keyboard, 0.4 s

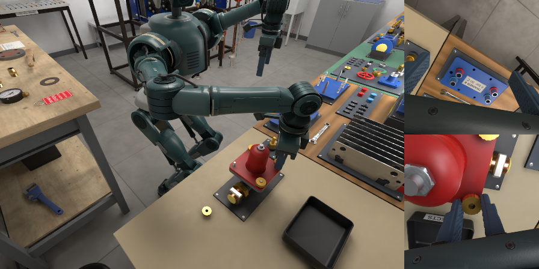R 226 451 389, 1 100 1, 36 -1 93, 25. L 238 332 760, 0 100 0, 43 0 90, 110. Base. Camera 1354, 1 67 74, 100 -1 0

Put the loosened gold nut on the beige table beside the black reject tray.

R> r1 q7 x25
